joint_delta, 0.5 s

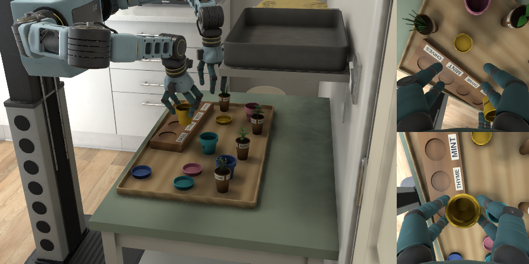R joints 99 40 -108 115 -89 60 -94, 424 -56 127, 7 27 -96, 98 -22 1, 41, tips 19 -28 130, 19 29 131, -19 29 131, -19 -29 131. L joints 101 29 -105 95 -82 79 9, 483 91 153, 1 0 -100, 57 -82 0, 65, tips 19 41 131, 19 -41 131, -19 -41 131, -19 41 131. Torso joints 679. Base. Camera 767 -1352 712, -20 87 -45, 98 21 -2

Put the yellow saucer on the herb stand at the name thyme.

R501512503512511506471485t500507499i500489498m500488497r500512497 L372524545440618380651501t500500500i500500500m500500500r500500500 B500500500
